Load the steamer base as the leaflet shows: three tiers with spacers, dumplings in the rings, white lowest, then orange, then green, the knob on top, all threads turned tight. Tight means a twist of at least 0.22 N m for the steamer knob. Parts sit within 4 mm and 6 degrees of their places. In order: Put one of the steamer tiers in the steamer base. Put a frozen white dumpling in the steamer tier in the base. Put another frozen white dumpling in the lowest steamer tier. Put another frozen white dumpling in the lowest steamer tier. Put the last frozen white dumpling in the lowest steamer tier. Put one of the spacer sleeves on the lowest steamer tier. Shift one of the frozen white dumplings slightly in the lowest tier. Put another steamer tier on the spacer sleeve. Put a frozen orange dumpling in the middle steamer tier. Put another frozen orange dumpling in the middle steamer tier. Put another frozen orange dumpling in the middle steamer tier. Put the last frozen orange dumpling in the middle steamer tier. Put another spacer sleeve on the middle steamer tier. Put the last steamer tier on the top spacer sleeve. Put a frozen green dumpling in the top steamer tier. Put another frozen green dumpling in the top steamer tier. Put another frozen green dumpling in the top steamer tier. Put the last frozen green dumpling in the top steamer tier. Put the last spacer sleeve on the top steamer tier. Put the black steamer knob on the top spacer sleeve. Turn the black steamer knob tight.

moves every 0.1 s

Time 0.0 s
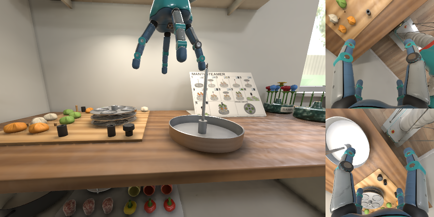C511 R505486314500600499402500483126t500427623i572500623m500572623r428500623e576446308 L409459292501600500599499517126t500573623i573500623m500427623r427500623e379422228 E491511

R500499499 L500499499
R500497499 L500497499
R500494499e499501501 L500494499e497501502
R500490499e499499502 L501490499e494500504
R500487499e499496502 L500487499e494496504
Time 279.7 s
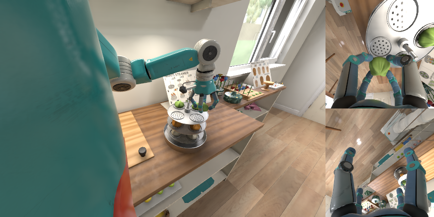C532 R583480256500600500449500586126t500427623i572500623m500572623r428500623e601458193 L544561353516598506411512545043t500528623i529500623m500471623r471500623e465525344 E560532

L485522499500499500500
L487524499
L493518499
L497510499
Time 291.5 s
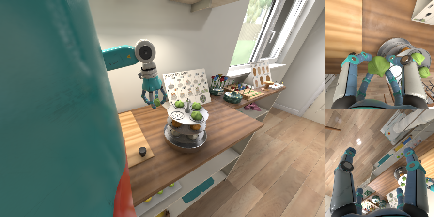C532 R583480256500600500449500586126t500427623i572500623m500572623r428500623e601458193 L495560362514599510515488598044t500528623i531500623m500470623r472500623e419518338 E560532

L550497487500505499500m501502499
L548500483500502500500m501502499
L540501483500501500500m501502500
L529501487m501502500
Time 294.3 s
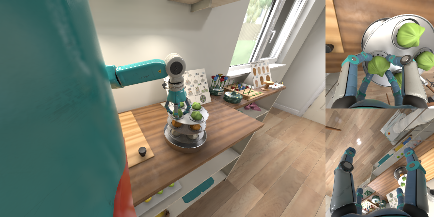C532 R583480256500600500449500586126t500427623i572500623m500572623r428500623e601458193 L519571357514598510520487597044t500528623i531500623m500470623r472500623e440527340 E560532

Lt500502500i502500500m500498500r498500500
Lt500503500i503500500m500497500r497500500
Lt500504500i504500500m500496500r495500500
Lt500507500i506500500m500492500r492500500
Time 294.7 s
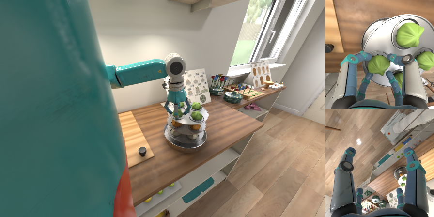C532 R583480256500600500449500586126t500427623i572500623m500572623r428500623e601458193 L519571357514598510520487597050t500532623i533500623m500468623r469500623e440527340 E560532

Li506500500m500492500
Lm500492500
Li501500500m500493500
Lm500496500
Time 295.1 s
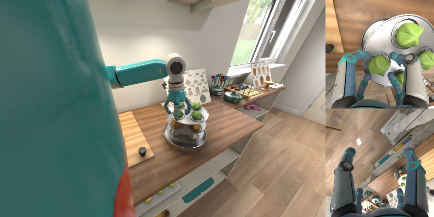C532 R583480256500600500449500586126t500427623i572500623m500572623r428500623e601458193 L518571357514598510520487597063t500537623i538500623m500460623r464500623e440527340 E560532

L500491500m500501500
L500477500m500503500
L492469502
L478471506
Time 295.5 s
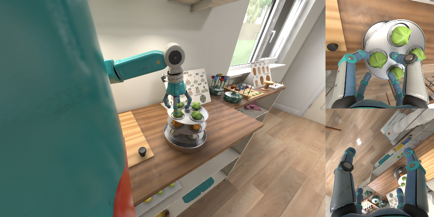C532 R583480256499600500449500586126t500427623i572500623m500572623r428500623e601458193 L516562358515598510520487597061t500537623i537500623m500462623r463500623e439524343 E560532

L467481510
L461491512
L464497511
L472498508
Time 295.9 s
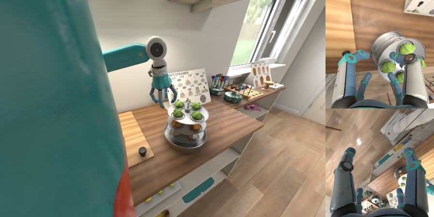C532 R583480256500600500449500586126t500427623i572500623m500572623r428500623e601458193 L501558363515598510520487597061t500537623i537500623m500462623r463500623e425518342 E560532

L482499506
L492499503
hold
hold
hold
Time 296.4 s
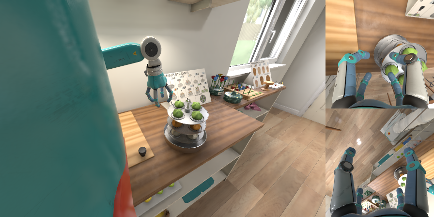C532 R583480256500600500449500586126t500427623i572500623m500572623r428500623e601458193 L498558364515598510520487597061t500537623i537500623m500462623r463500623e421517341 E560532

R499504499e500505500 L499504499e498501502
R499512499e500514500 L499512499e497502505
R500519500e500520500 L499519499e496504507
R500521500e500521500 L500521500e497506507
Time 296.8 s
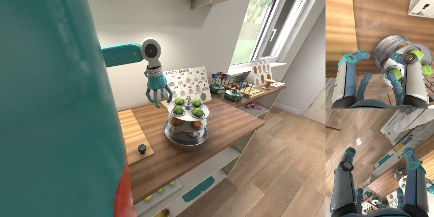C532 R583481256499600500449500586126t500427623i572500623m500572623r428500623e601458193 L498559364514598510520487597061t500537623i537500623m500462623r463500623e420512343 E560532

R499519500e500520500 L499519500e497507507
R499512499e499515500 L499512500e498504507
Le498498505
hold
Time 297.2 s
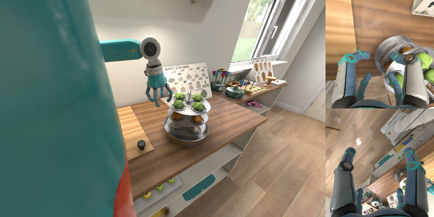C532 R583480256500600500449500586126t500427623i572500623m500572623r428500623e601458193 L498558364515598510520487597061t500537623i537500623m500462623r463500623e419508346 E560532

hold
hold
hold
L483502501499495500500
L466505503499491500500
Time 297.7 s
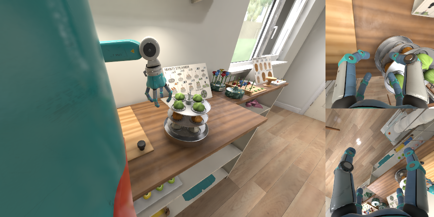C532 R583480256499600500449500586126t500427623i572500623m500572623r428500623e601458193 L495559364514598510518487598061t500537623i537500623m500462623r463500623e416507344 E560532

L454507504499488501500
L449508505499486501500
L447509505500485501500
L447509505500484501500
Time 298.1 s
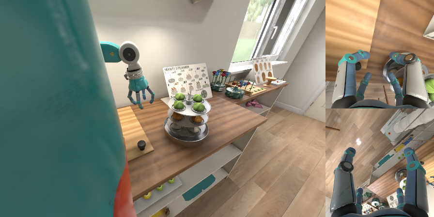C532 R583480256499600500449500586126t500427623i572500623m500572623r428500623e601458193 L474563366511599511498489599061t500537623i537500623m500462623r463500623e401502335 E560532

L447508505500484501500
L446509504500485501500
L446509504500485501500
L446509504500485501500
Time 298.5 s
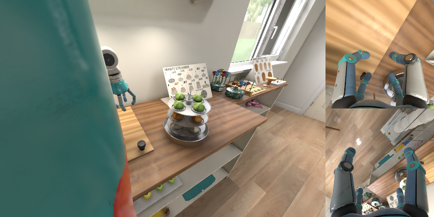C532 R583480256499600500449500586126t500427623i572500623m500572623r428500623e601458193 L451567368507599513475489596061t500537623i537500623m500462623r463500623e389500321 E560532

L446509504501485501500
L447509504501485501500
L446509504501484501500
L447508503501485500500
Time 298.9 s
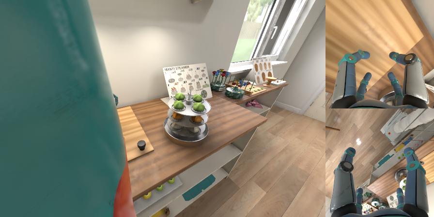C532 R583480256500600500449500586126t500427623i572500623m500572623r428500623e601458193 L428571370503599515454488588061t500537623i537500623m500462623r463500623e382498308 E560532

L446508503501485500500e494511471
L446508503501485501500e498517472
L447509502501485501500e502520475
L447509502502485500500e502514480
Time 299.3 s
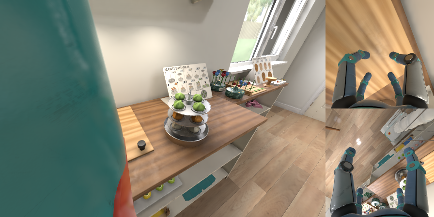C532 R583480256500600500449500586126t500427623i572500623m500572623r428500623e601458193 L404575371499599517435487575061t500537623i537500623m500462623r463500623e381504296 E560532

L447509501502484500500e501508486
L446508501502484500500
L446509501502485500500
L447508501502485501500
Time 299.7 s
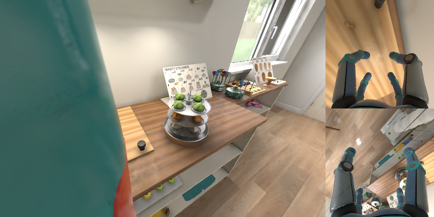C532 R583480256500600500449500586126t500427623i572500623m500572623r428500623e601458193 L380579371495598519419485557061t500537623i537500623m500462623r463500623e381506292 E560532

L447508501502485500500
L447508500502485500500
L449508500503486500500
L453507500503487500500
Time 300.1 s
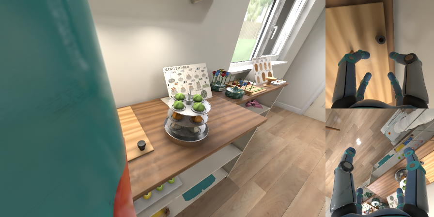C532 R583480256500600500449500586126t500427623i572500623m500572623r428500623e601458193 L357583371492598520409484538061t500537623i537500623m500462623r463500623e382508295 E560532

L464505500502490500500
L474503500501493501500
L485501500501496501500
L494500500
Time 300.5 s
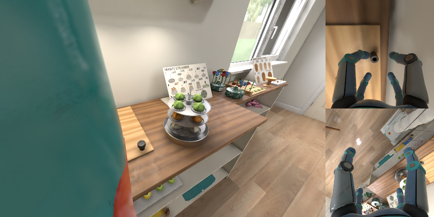C532 R583480256500600500449500586126t500427623i572500623m500572623r428500623e601458193 L345585371489597521405483527061t500537623i537500623m500462623r463500623e384508300 E560532

L499499500500499500500
hold
hold
L504509499t500496500i497500500m500504500r504500500
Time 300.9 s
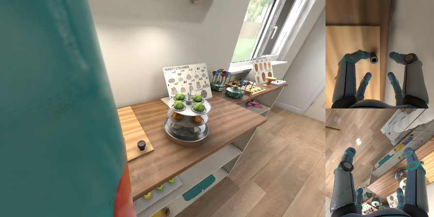C532 R583480256500600500449500586126t500427623i572500623m500572623r428500623e601458193 L345585371489597521405483526061t500537623i537500623m500462623r463500623e384508300 E560532

L507518499500500501500t500490500i489500500m500511500r510500500
L505522499t500494499i492500499m500508499r509500498
L502520499t500498500i499500500m500502500r502500500
L500518499t500497500i496500500m500504500r503500500
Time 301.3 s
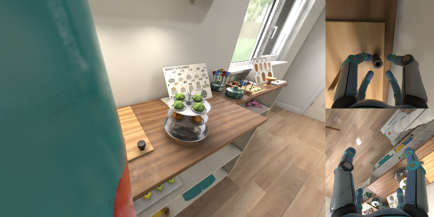C532 R583480256500600500449500586126t500427623i572500623m500572623r428500623e601458193 L347594371488597521405483526046t500530623i530500622m500470622r471500622e387513302 E560532

L500514500t500493498i492500498m500509498r508500498
L500507500t500485494i479500492m500521492r521500492
L500502500t500501500i500500501m500500501r500500501
Lt500495499i493500498m500507498r507500498
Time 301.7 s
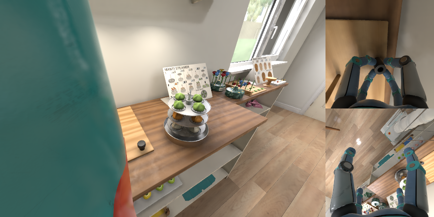C532 R583480256500600500449500586126t500427623i572500623m500572623r428500623e601458193 L347598371488597521405483526024t500520619i518500619m500482619r483500619e389515305 E560532

Lt500506504i509500505m500491505r490500505
Lt500501502i501500502m500499502r499500502
Lt500500502i500500502m500500502r500500502
Lt500496501i497500501m500504501
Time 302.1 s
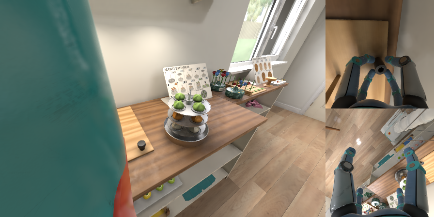C532 R583480256500600500449500586126t500427623i572500623m500572623r428500623e601458193 L347598371488597521405483526033t500524623i523500623m500478623r478500623e389515305 E560532

Li496500500m500505500r505500500
Lt500495500i496500500m500505500r504500500
Lt500494500i495500500m500506500r504500500
Lt500494500i495500500m500505500r505500500
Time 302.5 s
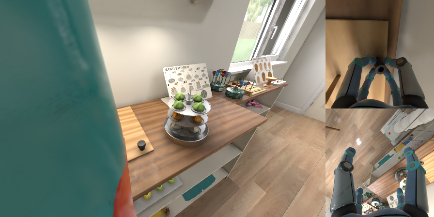C532 R583480256500600500449500586126t500427623i572500623m500572623r428500623e601458193 L347598371488597521405483526022t500518624i518500623m500483624r483500623e389515305 E560532

Lt500500499i499500500m500501500
Lt500497498i498500499m500503498r501500499
Lt500493497i493500497m500509496r506500497
L500497500t500491497i490500496m500511495r508500496
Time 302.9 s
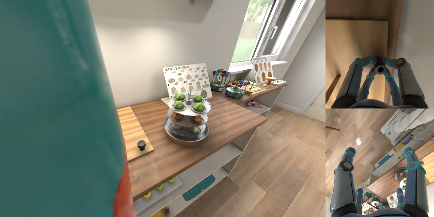C532 R583480256500600500449500586126t500427623i572500623m500572623r428500623e601458193 L347598371488597521405483526020t500517623i518500623m500484623r484500623e389515305 E560532

L500483499e493495490
L501468496i490500496e485488480
L507464484
L517469472500501500500
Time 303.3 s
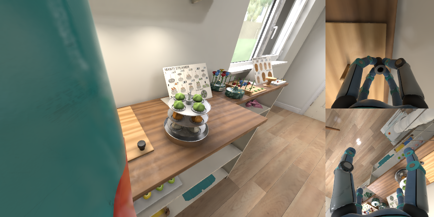C532 R583480256500600499449500586126t500427623i572500623m500572623r428500623e601458193 L349586366488597521405482526019t500516624i517500623m500484623r485500623e383510295 E560532

L531476471499503499500e490493453
L542482480499505499500e503510462
R500499501 L547485495499508500500e508515479
L549485508499510500500e505509496
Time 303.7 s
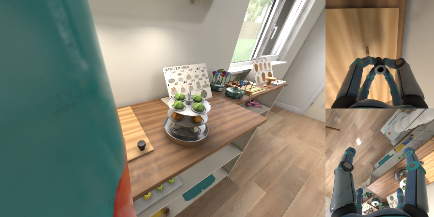C532 R583480256500600500449500586126t500427623i572500623m500572623r428500623e601458193 L368579361490597521408483535019t500516624i517500623m500484623r485500623e383511279 E560532

L550484513499510499500
L551484513499510499500
L552484511499511499500
L552484511499511499500
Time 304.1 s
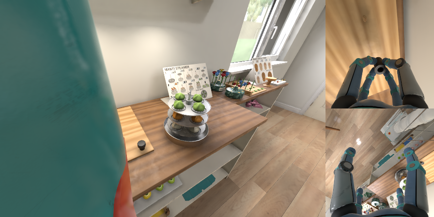C532 R583480256500600500449500586126t500427623i572500623m500572623r428500623e601458194 L390572366494598521414484549019t500516624i517500623m500484623r485500623e383512283 E560532

L551484510499510499500
L551484509499510500500
L551485507499511500500
L551484507499511499500
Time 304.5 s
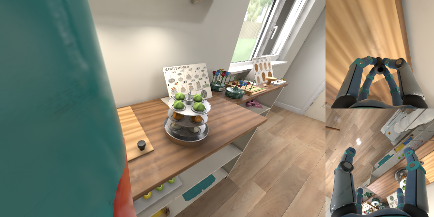C532 R583480256500600500449500586126t500427623i572500623m500572623r428500623e601458193 L413565370497598520423485562019t500516624i517500623m500484623r485500623e384512292 E560532

L552484506499510499500
L552484505500510499500
L551484504500511499500e510499532
L551484503500511500500t500493497m501510496e512497535
